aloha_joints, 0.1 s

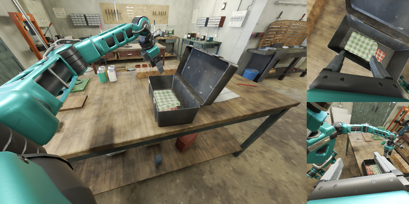R joints 98 36 -48 84 -39 91 -62, 381 -77 485, -29 83 -47, 78 49 39, 94. L joints 95 49 -77 72 -93 81 -10, 616 316 243, 41 -16 -90, -52 -85 -9, 76. Torso joints 201. Camera 114 44 439, 68 40 -61, 51 -86 0
[1.665, 0.850, -1.347, 1.254, -1.624, 1.413, -0.169, 0.81, 1.708, 0.632, -0.834, 1.461, -0.683, 1.597, -1.078, 1.00, 0.201]

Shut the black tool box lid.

[1.697, 0.884, -1.322, 1.254, -1.571, 1.487, -0.088, 0.85, 1.708, 0.632, -0.834, 1.461, -0.683, 1.597, -1.078, 1.00, 0.201]
